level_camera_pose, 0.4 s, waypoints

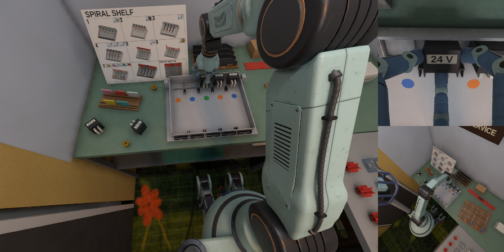R 76 540 502, 0 100 6, 91 3 -41, 34, tips 0 -30 145, 28 17 145, -10 6 144. Base. Camera 602, 0 90 43, 100 0 0
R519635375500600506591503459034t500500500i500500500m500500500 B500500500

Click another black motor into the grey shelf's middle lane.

R519637376500600505591502459019t500528487i465479479m528483476
